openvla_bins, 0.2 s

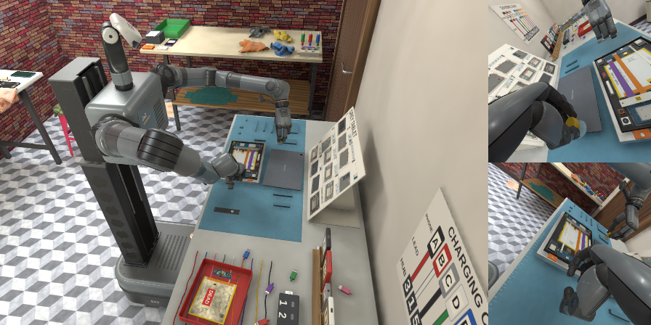R -41 84 1284, 2 76 65, 33 -62 71, 9, tips 18 29 107, 25 64 109, 6 44 74, -13 41 66. L 164 -116 1461, 0 78 62, -18 -61 77, 14, tips 16 -29 124, 25 -59 125, 6 -59 125, -14 -43 56. Base. Camera 950, -1 -76 -65

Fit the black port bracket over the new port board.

120 152 100 128 129 127 24 128 128 128 128 128 128 128 128 128 128 128 128 128 128 128 128 128 128 0 128 128 128 128 128 128 128 128 128 128 128 128 128 128 128
